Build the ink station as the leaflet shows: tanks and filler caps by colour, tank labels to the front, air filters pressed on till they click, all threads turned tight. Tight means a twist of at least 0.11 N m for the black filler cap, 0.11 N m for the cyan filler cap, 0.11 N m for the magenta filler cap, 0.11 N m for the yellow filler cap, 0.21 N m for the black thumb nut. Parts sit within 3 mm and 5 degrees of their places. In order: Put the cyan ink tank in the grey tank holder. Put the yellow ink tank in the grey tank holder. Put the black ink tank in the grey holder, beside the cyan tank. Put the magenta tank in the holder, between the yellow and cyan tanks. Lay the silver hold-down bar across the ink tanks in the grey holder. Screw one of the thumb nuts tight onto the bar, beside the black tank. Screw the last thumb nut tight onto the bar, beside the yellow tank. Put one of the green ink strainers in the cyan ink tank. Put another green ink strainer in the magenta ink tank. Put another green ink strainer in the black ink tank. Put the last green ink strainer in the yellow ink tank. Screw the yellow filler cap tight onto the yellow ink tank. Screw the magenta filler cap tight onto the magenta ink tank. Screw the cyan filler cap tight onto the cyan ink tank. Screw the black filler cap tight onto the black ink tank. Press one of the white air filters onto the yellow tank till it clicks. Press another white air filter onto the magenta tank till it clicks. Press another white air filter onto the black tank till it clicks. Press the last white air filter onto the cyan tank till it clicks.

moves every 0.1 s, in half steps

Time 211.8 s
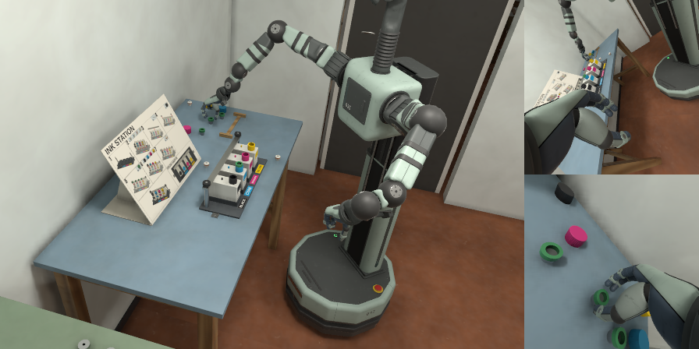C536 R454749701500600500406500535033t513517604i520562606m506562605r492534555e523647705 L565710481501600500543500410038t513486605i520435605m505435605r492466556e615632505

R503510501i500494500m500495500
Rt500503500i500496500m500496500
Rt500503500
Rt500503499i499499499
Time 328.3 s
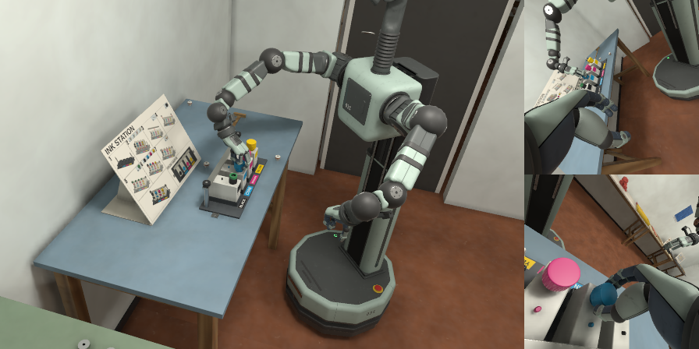C536 R491726580499600500581501442034t513515605i520562606m505561605r491534555e516651639 L566710480501600500543500410038t513486605i520435605m505435605r492466556e615631505

Rt501519495i499490498m500492497r500500497
R503498503500500500500t502526492i499488497m499490496
R503498503500504500500t502523493
R503498503500522500500i499487497m500489497r500500498
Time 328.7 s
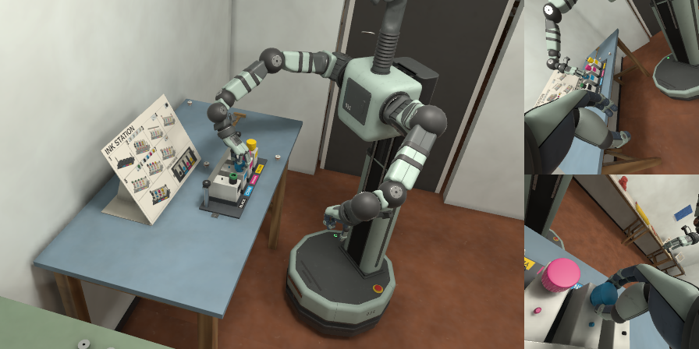C536 R491727580499600500579501439031t512518604i520561605m505561605r492534552e516651639 L565710480501600500543500410038t513486605i520435605m505435605r492466556e615631505

R503498503500544500500t502521494m500490497r500500498
R503498503500570500500t502519495i498488497r500500498
R503498503500590500500t503517496i498490498m500492498r500500498e509434537
R503498503500598500500t503515497i499492498m500493498r500500498
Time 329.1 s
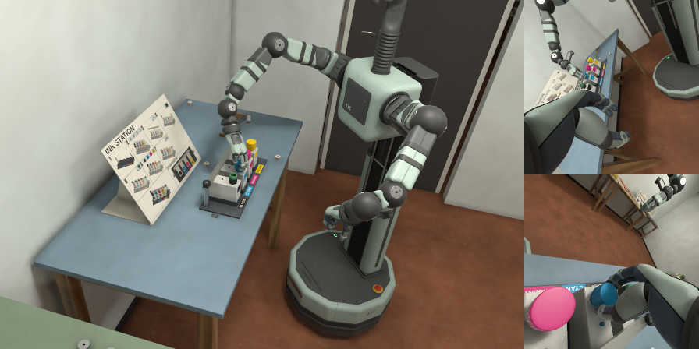C536 R491727580499600500534501406031t511517604i520561605m505560605r492534550e518639645 L566710480501600500543500410038t513486605i520435605m505435605r492466556e615631505

R503498503500600500500t503513498i499493499m500494499r500501498
R503498501500600500500t503512498m500495499r500501498
R503500501500598500500i499494499
R503500501501598502500t503511498r500501499
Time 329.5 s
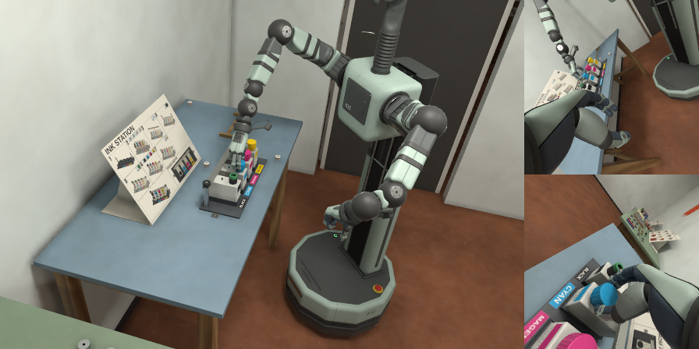C536 R491727580500600500460500408032t512517604i520561606m505561605r491535548e522628647 L566710480501600500543500410038t513486605i520435605m505435605r492466556e615632505

R503500501501600502500r500501499
R503500501500600500500
R503500501500600500500t503512498
R502500499500602500500t503513498
